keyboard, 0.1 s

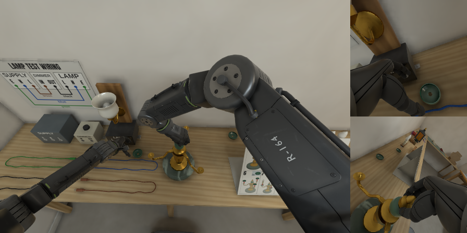R 16 540 336, -1 100 3, 99 1 -14, 18, tips 14 25 104, 20 57 106, 4 55 105, -9 36 47, -18 35 43. L -243 703 395, 30 95 6, 22 -1 -97, 70, tips 12 2 105, 20 -80 105, 5 -80 106, -8 -34 55, -18 -32 50. Base. Head 3 49. Camera 1584, 0 75 66, 100 0 0

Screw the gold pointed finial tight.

R> q4 x13 thumb -1 -8 2 index 0 5 1 middle -1 3 1 ring 0 -1 0 L> x1
